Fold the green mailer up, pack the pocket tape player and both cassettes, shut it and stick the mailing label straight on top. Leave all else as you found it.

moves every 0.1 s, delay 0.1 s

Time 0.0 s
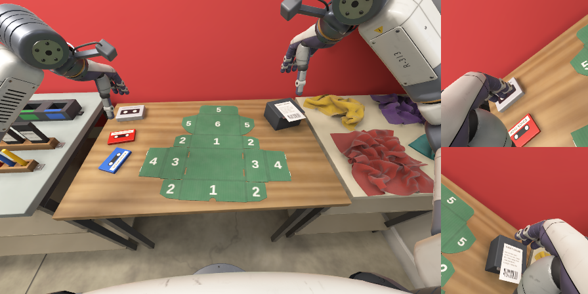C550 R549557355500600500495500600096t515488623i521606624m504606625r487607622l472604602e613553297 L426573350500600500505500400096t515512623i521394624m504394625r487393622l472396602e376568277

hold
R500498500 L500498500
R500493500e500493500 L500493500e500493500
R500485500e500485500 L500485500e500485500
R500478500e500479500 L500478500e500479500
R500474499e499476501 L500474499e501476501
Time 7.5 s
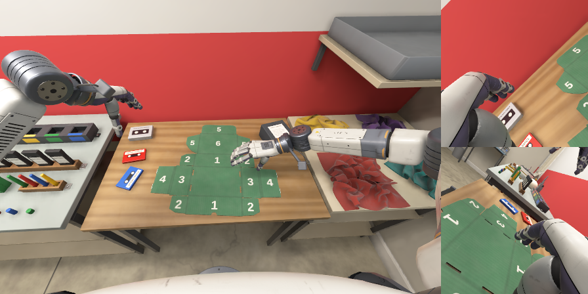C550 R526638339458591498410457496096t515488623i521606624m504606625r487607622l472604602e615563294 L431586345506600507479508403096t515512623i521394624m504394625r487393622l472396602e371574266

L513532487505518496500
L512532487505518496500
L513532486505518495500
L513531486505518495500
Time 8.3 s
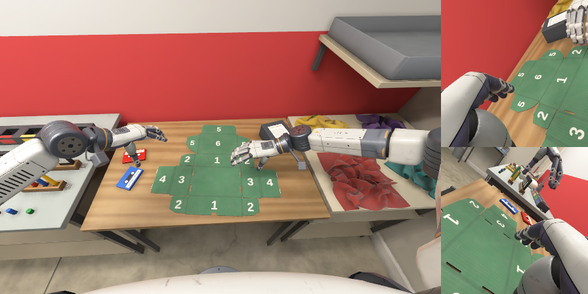C550 R526638339457591498410457496096t515488623i521606624m504606625r487607622l472604602e615563294 L443612334523596515436526428096t515512623i521394624m504394625r487393622l472396602e365579247

L512532488505518496500
L513532487505518496500
L513532487506518496500
L513532487506519497500
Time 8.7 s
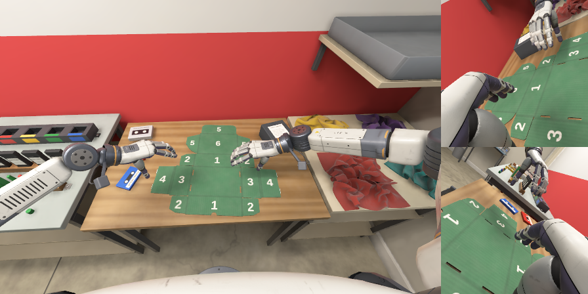C550 R526638339458591498410458496096t515488623i521606624m504606625r487607622l472604602e615563294 L448625329532594514422535449096t515512623i521394624m504394625r487393622l472396602e367584244

L513532487506519497500
L512530488505517497500
L508519492503511498500
hold
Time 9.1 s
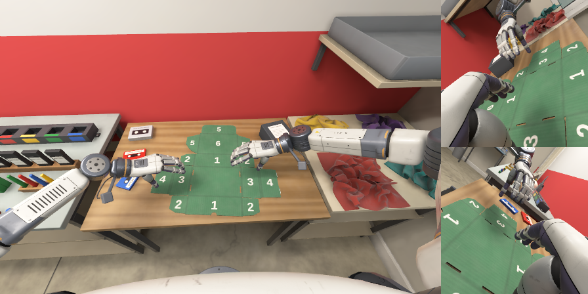C550 R526638339458591498410458496096t515488623i521606624m504606625r487607622l472604602e615563294 L454637324540591512414542472096t515512623i521394624m504394625r487393622l472396602e372595244

hold
L499500500500500500500
hold
hold
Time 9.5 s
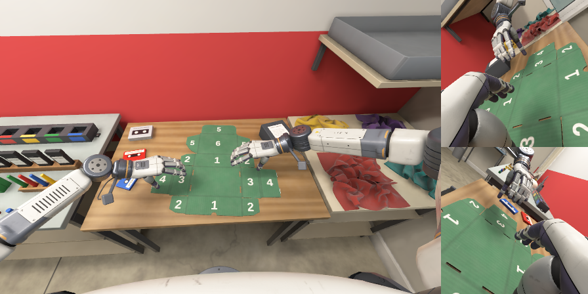C550 R526638339458591498410457496096t515488623i521606624m504606625r487607622l472604602e615563294 L454638323541591512413542474096t515512623i521394624m504394625r487393622l472396602e373596244

Lt505497501i500497499m500499500
Lt534476502i501487494m500492499r500497499
Lt557446489i503478488m500478495r499488496l498496497
Lt554419469i505468477m500465486r497475488l494493495
Lt517411453i505474479m500468483r496472484l491487489
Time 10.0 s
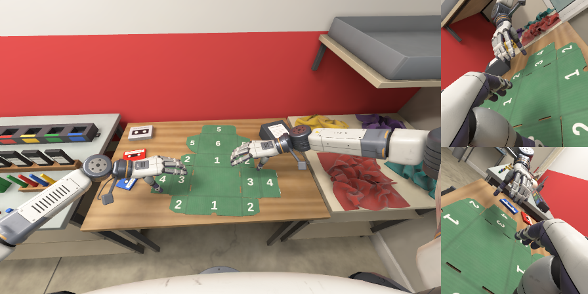C550 R526638339458591498410457496096t515488623i521606624m504606625r487607622l472604602e615563294 L454638323541591512413542474092t547492624i522384620m504385624r487389620l472395602e373596244

Lt486432460m500479486r496480486l490484486
Li501494494m500489491r498489491l493488489
Lt490488491i500497496m501494494r499493493
Lt493495498i500497496m501495495r499494493l499497497
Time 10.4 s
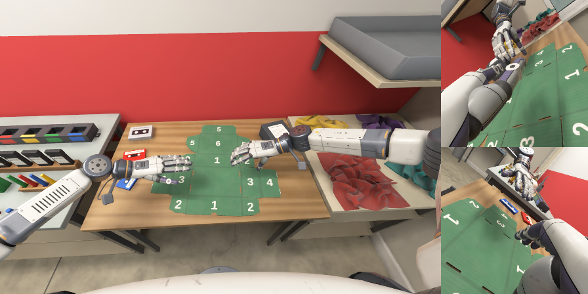C550 R526638339458591498410457496096t515488623i521606624m504606625r487607622l472604602e615563294 L454638323541591512413542474030t563401577i527360601m504352607r483361604l462381591e373596244

Rt505503501i500503499 Lt496497499l500500499
Rt534524502i501513494m500508499r500503499 Lm500498498
Rt557554489i503522488m500522495r499512496l498504497 Lt498499500r500499499
Rt554581469i505532477m500536486r497525488l494507495 Lt501500500l499496495
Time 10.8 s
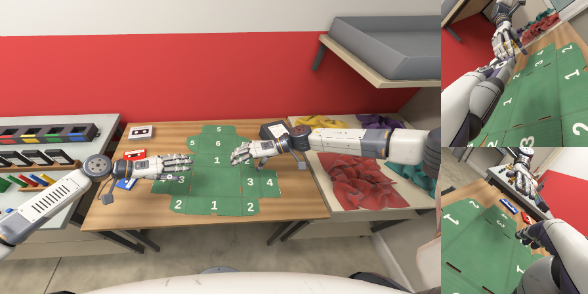C550 R526638339458591498410457496096t524493625i521609623m504608625r487607621l472604602e615563294 L454638323541591512413542474028t557396574i526360601m505347602r482355597l461381590e373596244

Rt517589453i505526479m500532483r496528483l491513489
Rt486568460m501521486l490516486
Ri501506494m501510491r498510492l493512489 Lt499500500
Rt490513491i500503496m500506494r499508492
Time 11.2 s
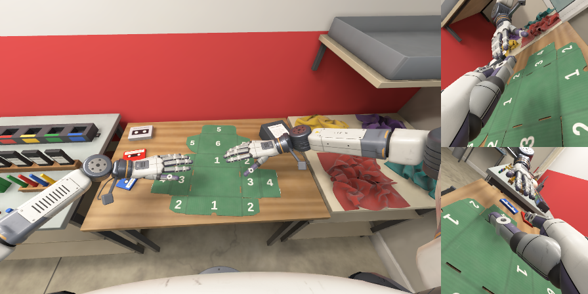C550 R526638339458591498410457496039t571589584i526639602m504646609r484636606l464614595e615563294 L454638323541591512413542474028t557396574i526360601m505347602r482355597l461380589e373596244

Rt493505497i500503496m500505495r499507493l499503497
Rt496502500l500500499 B500503496
Rt496502500 B500512483
B500525465
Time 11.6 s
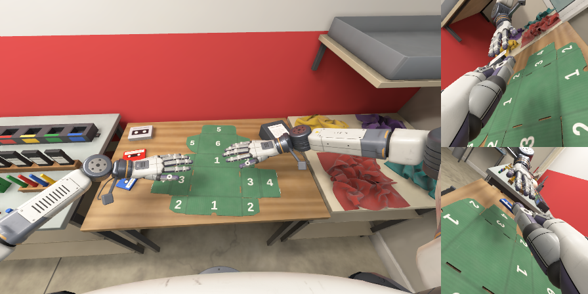C550 R526638339457590498410457496028t557603574i526640601m504653602r483645598l461620589e615563294 L454638323541591512413542474028t556396574i526360601m505347602r482355597l461379588e373596244

Rl499504495 B499536449
Rt501500500 L498500500 B498543440
B496545437
Rt499500500 B494542440
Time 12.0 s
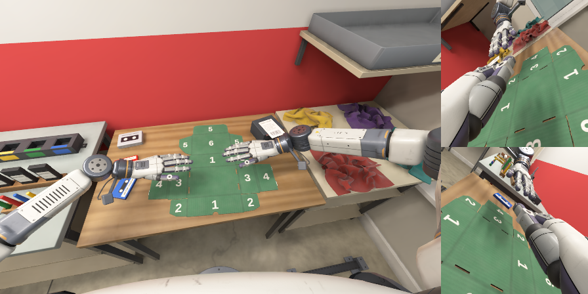C550 R526638339458591498410457496028t556604575i526640601m504653602r482645597l461620589e615563294 L454638323540591512413542474028t556396574i526359601m505347602r482355597l461379588e373596244

Rt497501500 B494534450
B494523465
Rt496502500 B497510483
Rt501500500
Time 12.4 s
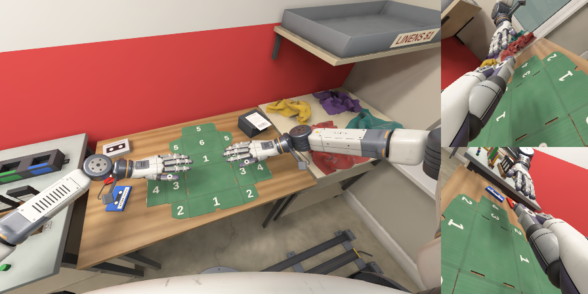C550 R526638339458591498410458496028t555604575i526640601m504653602r482645597l461620588e616563294 L454638323541591512413542474028t556396574i526359601m505347602r482355597l461379588e374596244

hold
hold
Rt502499500
Rt501500500
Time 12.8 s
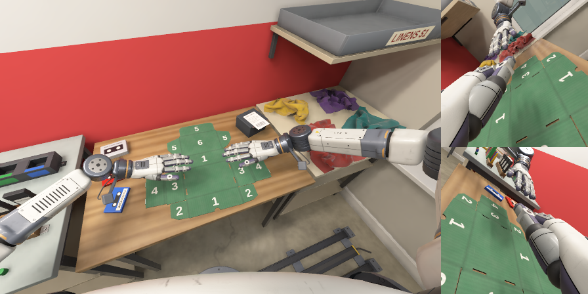C550 R526639338457590498410457496028t555604575i526640601m504653602r482645597l461621588e615563293 L454638323540591512413542474028t556396574i526359601m505347602r482355597l461379588e373596243

Rt499500500
Rt499500500
Rt498501500
Rt500501500
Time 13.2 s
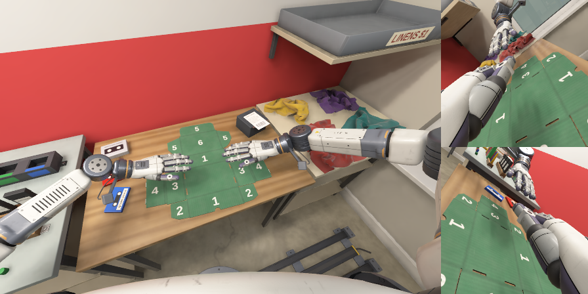C550 R526638338458591498410457496028t557603574i526640601m504653602r482645597l461621588e615563294 L454638323541591512413542474028t556396574i526359601m505347602r482355597l461379588e373596244

Ll500501501
R499507500t499501500 L501507500l499498497
R498523498t499500500 L503523500
R496537497t501500500 L504538499l499497496
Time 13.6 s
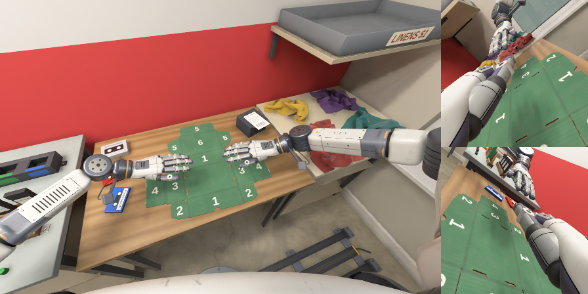C550 R526639339458591498410458496028t556604574i526640601m504653602r482645597l461621588e615563294 L454639323541591512413542474028t556396574i526359601m505347602r482355597l461380589e373597244

R496544497t497501500 L504544499
R495544497t498501500 L504545499
R495544496t501500500 L505544499
R496537497t501499500 L504538498
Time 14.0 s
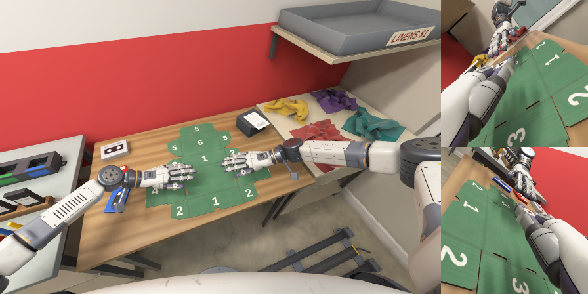C550 R524656337457590498410457496027t554605574i526640601m504653602r482645597l461621588e610574295 L456655323541591512413543474028t556396574i526359601m505347602r482355597l460380589e379605243

R498520499t502499500 L502521499
R500506499500500499500t501500500
Rt501500500l500499501
Rt499500500l500502497 L500499500
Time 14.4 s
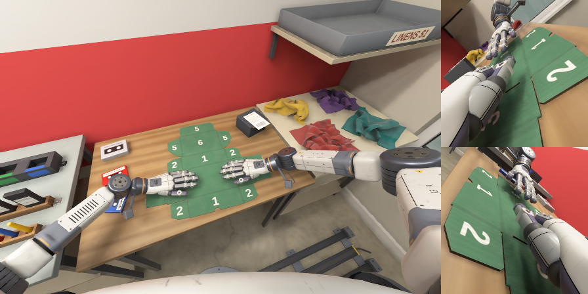C550 R523666337458591498409458496028t556604574i526641601m504653602r482645597l461621588e607581295 L457666323541591512413542474028t556396574i526359600m505347602r482355597l460380589e384610242

R500500500t501500500
Rt501500500l499503496
R499503500t499500500 L500503500
R499511500t498501500 L501511500e503503502
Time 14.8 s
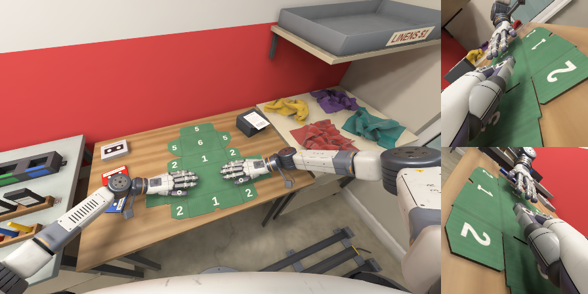C550 R523665336458591498409458496028t557603574i526641601m504653602r482645597l461620588e607581295 L457666323541591512413542474028t556396574i526359600m505347602r482355597l460380589e384610243

R498519499 L502519501
R498522499t495502500 L503522501
R498519500t497501500 L503519500
R499511500t499500500 L501511499
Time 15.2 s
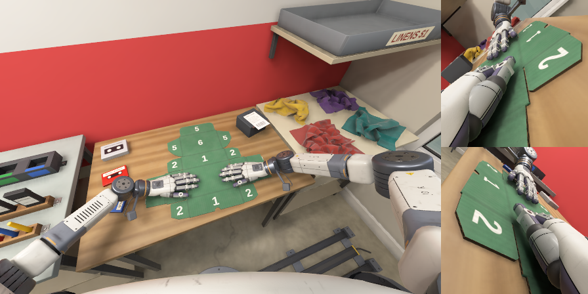C550 R523672336458591498409458496028t555604574i526642599m504653602r482645597l460620589e604585295 L458672323541590512413543474029t556396574i526358599m505347602r482355597l460380588e386612243

Rt502499500i500501499l499502497 Li501499499l500498497
Rr500499501 L500507500499500502500t499500500m500501502
Ri501500499 Lr500501501
Rt502499500i501500499m500498502l500501497 Lt499500501i501500499l500499498
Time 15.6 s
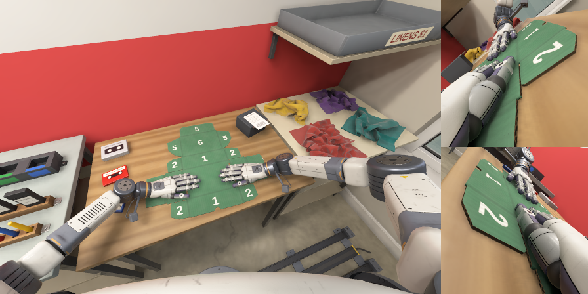C550 R522673337456590498410456495030t554605574i527645596m504655600r482646596l460622586e603587295 L458673324542590513414544474030t556396574i526355596m504345600r482354596l460378586e388614243

R503505492500503498500m500498503r500498502l500501497 L502505498499503502500t500500501i501501500m500501501r500502502l500499497
R506504481500506498500t502499501i500500499l500501497 L504504496499506502500i501501500l500499497
R509504473499508497500t503499501i501499500m500497503l499501496 L506504494499509502500i501501500r501502502l500499497
R510504471500508497500t501499501i501499499 L506504493499510503500t501501501i501501499m500502502l500499497
